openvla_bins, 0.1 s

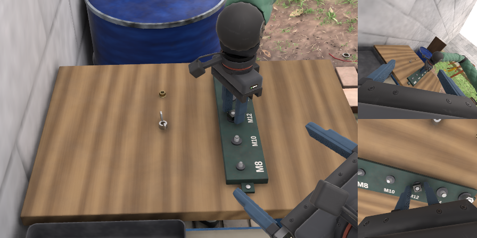R 115 -16 1034, 1 73 68, -50 -58 64, 34. L 122 56 588, -47 -40 78, 75 -65 11, 110. Camera 1575, -1 -74 -68

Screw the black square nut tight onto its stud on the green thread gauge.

128 128 128 128 128 128 0 128 128 128 128 128 128 255
